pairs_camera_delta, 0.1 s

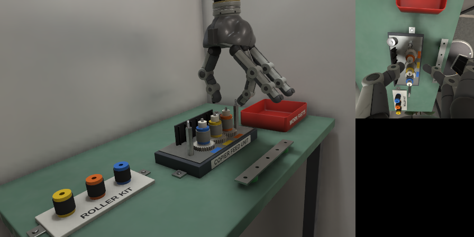R 122 -55 629, 9 95 29, 74 13 -66, 46, tips 0 -38 176, 30 125 157, 0 31 178, -30 125 157. Camera 276, -9 -95 -30

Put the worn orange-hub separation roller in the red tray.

position x=-5 y=+9 z=+14 rotation rx=+0.2 ry=-0.1 rz=+0.1 grip=-5 thumb thumb_x=+0 thumb_y=+1 thumb_z=+0 index index_x=+0 index_y=+0 index_z=-1 middle middle_x=+0 middle_y=-1 middle_z=+0 ring ring_x=+0 ring_y=-1 ring_z=+0
